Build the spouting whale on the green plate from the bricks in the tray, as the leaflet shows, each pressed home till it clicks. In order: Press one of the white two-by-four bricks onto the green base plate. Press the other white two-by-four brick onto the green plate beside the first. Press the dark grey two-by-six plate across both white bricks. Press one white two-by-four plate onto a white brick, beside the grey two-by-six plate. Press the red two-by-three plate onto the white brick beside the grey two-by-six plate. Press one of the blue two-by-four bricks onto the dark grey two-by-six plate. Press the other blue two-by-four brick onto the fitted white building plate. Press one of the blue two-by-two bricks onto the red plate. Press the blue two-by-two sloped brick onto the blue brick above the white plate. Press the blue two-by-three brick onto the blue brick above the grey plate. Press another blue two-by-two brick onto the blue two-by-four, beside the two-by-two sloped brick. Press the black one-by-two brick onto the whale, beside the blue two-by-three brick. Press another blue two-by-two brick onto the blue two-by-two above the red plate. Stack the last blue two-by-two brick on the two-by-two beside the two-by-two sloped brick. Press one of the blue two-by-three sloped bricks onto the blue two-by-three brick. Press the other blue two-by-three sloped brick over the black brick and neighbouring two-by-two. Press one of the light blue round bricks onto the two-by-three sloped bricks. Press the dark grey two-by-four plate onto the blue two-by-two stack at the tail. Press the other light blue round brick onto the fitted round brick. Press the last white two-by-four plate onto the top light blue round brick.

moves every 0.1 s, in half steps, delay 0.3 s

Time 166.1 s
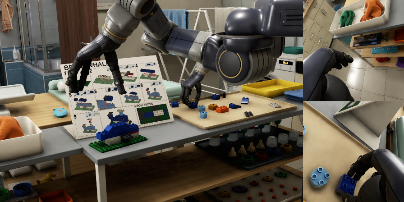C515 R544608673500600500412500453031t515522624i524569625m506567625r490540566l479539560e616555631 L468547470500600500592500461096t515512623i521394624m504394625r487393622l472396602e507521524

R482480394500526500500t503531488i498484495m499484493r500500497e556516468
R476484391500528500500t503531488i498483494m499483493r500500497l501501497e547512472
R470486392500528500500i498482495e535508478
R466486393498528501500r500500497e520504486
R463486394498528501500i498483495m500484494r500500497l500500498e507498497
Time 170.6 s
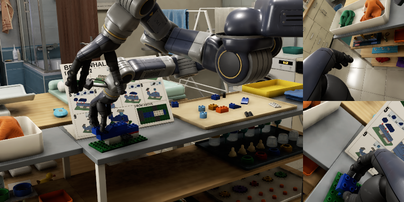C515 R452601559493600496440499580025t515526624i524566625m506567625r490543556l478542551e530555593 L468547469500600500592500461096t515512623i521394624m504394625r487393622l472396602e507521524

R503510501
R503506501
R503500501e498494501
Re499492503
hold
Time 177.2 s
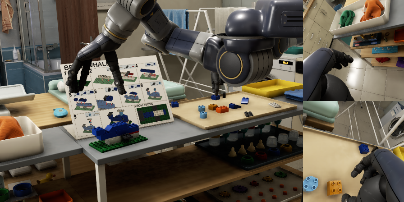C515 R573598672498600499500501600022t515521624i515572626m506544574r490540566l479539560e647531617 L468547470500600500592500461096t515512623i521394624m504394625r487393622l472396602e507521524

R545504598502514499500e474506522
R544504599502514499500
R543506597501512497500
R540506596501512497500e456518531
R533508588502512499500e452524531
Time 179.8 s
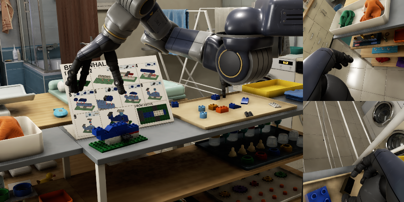C515 R590612722500600500520500598022t515521624i515572626m506544574r490540566l479539560e626544630 L468547470500600500592500461096t515512623i521394624m504394625r487393622l472396602e507521524

Rt500505501i500494500
R501498497500498500500
Rt500505500i500494500
R501498497500502500500t500502499i500498499
R501496497t500506498i500494498r500500499l500500499
R500494496t500511497i501489497m500500497r500500497l500500497
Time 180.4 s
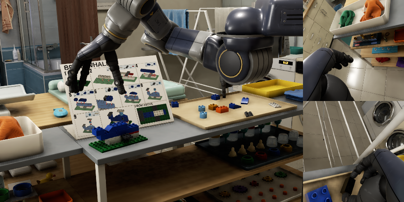C515 R590613722500600500520500598017t515524625i515568626m506543574r490540566l479539560e626544630 L468547470500600500592500461096t515512623i521394624m504394625r487393622l472396602e507521524

R504494483t501515497i502486497l501500497
R507496472t501514497m500500497r500500497
R506500476m500500497r500500497l501501497
Rm500500497e504494499
Rm500500497r500500497
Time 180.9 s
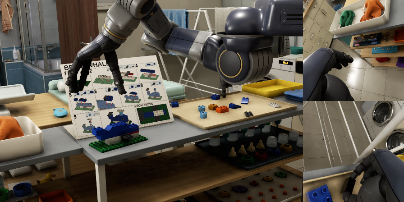C515 R590612720500600500521500598015t515526624i515567625m506544571r490540564l479539557e629543629 L468547470500600500592500461096t515512623i521394624m504394625r487393622l472396602e507521524

R500498500m500500497r500500497l500500498
hold
Rm500500497r500501497l500500498
hold
hold
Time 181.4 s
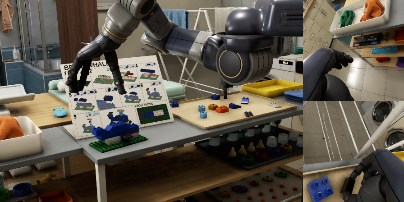C515 R591613718500600499521500598015t515526624i516567626m506544567r490540559l479540554e630543629 L468547470500600500592500461096t515512623i521394624m504394625r487393622l472396602e507521524

Rm500501498r499501499l500501499
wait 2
R503496497500498500500t501507499i501493499
Rt499500500i500499500m500499501r501500500l500499500
R501498497t500498500i500501500
Rt500497500i500503500
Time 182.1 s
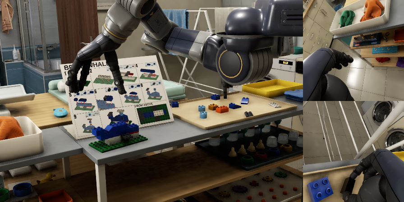C515 R591612718500600499521501598015t515526624i516567626m506545563r490542557l478541551e630543629 L468547470500600500592500461096t515512623i521394624m504394625r487393622l472396602e507521524

R501498497500502500500t500497500i500504500
Rt500495500i500506500m500500503r500499502l501500502
Rt500497500m500500506l501499503
Rm500500506r499499506l501499506
Rm500500506r499499504
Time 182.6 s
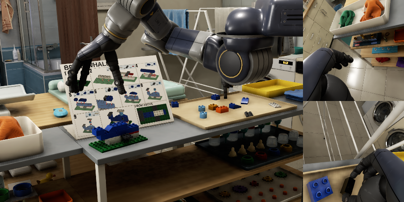C515 R591612718500600499521501598022t515521625i516572626m507544565r491541557l478540552e630543629 L468547470500600500592500461096t515512623i521394624m504394625r487393622l472396602e507521524

R499498496503496501500m500500504
R499500496503492501500m500500503r500500502l500500503
R501504497r500500502l500500502
R501506497500496500500m500500501r500500502
R501506497r500500502
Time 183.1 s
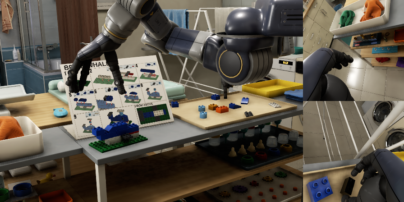C515 R591612718500600500519500598025t515519624i516575626m507543573r490540563l479539558e631543628 L468547470500600500592500461096t515512623i521394624m504394625r487393622l472396602e507521524

hold
R501498497
hold
Rt500505500i499494500
Rt500509500i499490500
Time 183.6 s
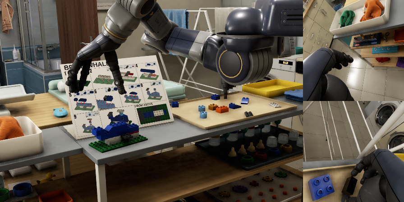C515 R591614718500600500516500599025t515519624i516575626m506543574r490540566l479539559e630544628 L468547470500600500592500461096t515512623i521394624m504394625r487393622l472396602e507521524

Rt500506499i500494499
Rt500502500i500495499
Rt501503499i501493498
R501494497t501509498i501489498m500500498r500501498l500501498
R501488497t501514497i502486497m500500497r500500497l501500497
R501464497t501514497m500500497l501501497
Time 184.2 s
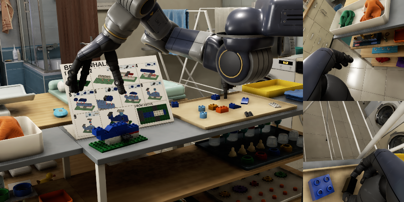C515 R591614718500600500516500599017t515524624i515568625m507543574r490540566l479539559e631544628 L468547470500600500592500461096t515512623i521394624m504394625r487393622l472396602e507521524

R498442490m500500497r500500497l501501497
R484438463500498500500m500500497r500500497e522462492
R468452431500494500500m500500497l500500498e532464484
R458468411500490500500m500500497r500500497l500500498e537472478
R453482402500488500500e531480480
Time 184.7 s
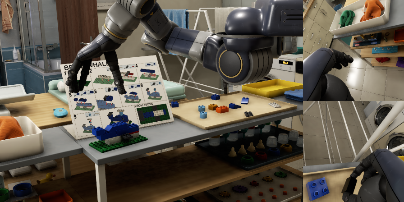C515 R588603713500600500515500599015t515525624i515566626m507544569r490540561l479540555e634538627 L468547470500600500592500461096t515512623i521394624m504394625r487393622l472396602e507521524

R449490399500486500500m500500497r500501497l500501498e525486482
R445492399500484500500e517490489
R444492401498486501500m500500497l500501498e509494495
R442492402498486501500m500501498r500501499e500496500
R442490402498486501500e494498507
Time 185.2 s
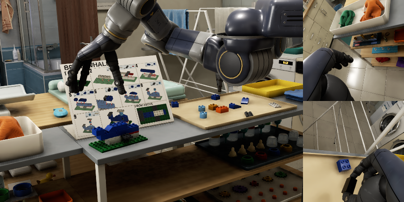C515 R576599690500600501504499600015t515525624i515566626m507544565r490541558l478541552e642533622 L468547470500600500592500461096t515512623i521394624m504394625r487393622l472396602e507521524

R440492403500484500500e485498512
R439492405500484500500m500501499r499501499e475500518
R437492406497486499500e462498525
R436490409498486501500e456502529
R434490409500486500500e446500533
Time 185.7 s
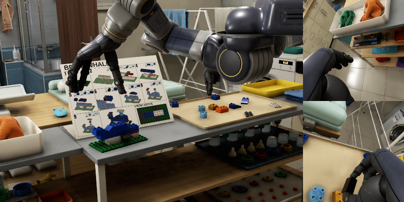C515 R559597664500600501490499600016t515525624i515566626m507545563r490542556l478541551e639532623 L468547470500600500592500461096t515512623i521394624m504394625r487393622l472396602e507521524

R434490409500486500500e432504536
R432492410500486500500e422506538
R430490411498486501500e410510534
R428490412500486500500e396508530
R427492414500484500500e391506524
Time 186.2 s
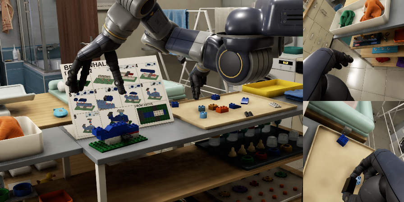C515 R539595638500600501476499597016t515525624i515566626m507545562r490542556l478541551e623533632 L468547470500600500592500461096t515512623i521394624m504394625r487393622l472396602e507521524

R425492415500484500500e387504517
R426490417499486498500
R424490417500486500500
R423490420498486501500e388506486
R421490421498486501500e388502476
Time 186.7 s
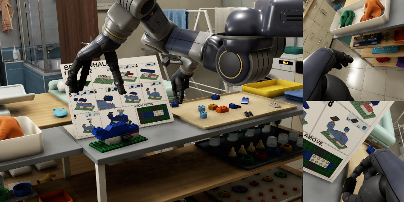C515 R521593617500600501464499593016t515525624i515566626m507545562r490542556l478541551e593534638 L468547470500600500592500461096t515512623i521394624m504394625r487393622l472396602e507521524

R421490421500486500500e392502468
R420492423500486500500e397502459
R419492426501486502500e407494456
R417492426501484502500
R418498430500484500500
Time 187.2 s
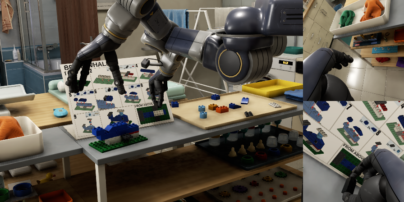C515 R499590596500600500452500588016t515525624i515566626m507545562r490542556l478541551e563535631 L468547470500600500592500461096t515512623i521394624m504394625r487393622l472396602e507521524

R424510434498486501500
R441526450499490503500e448514453
R460532466501492502500e467508468
R481522484e482508481
R496508495
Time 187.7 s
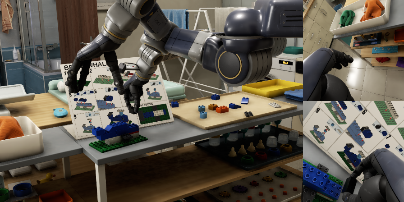C515 R477593579500600500441500581016t515525624i515566626m507545562r490542556l478541551e543537617 L468547469500600500592500461096t515512623i521394624m504394625r487393622l472396602e507521524

hold
hold
hold
hold
hold
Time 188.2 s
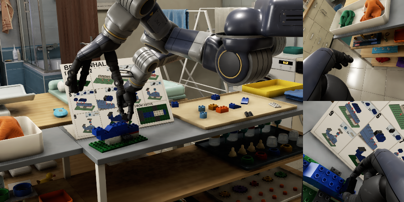C515 R475596577500600500440500580016t515525624i515566626m507545562r490542556l478541551e541538615 L468547469500600500592500461096t515512623i521394624m504394625r487393622l472396602e507521524

R503498501
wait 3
R504500500502498499500
R508502499502496499500
R506512498
R504524499
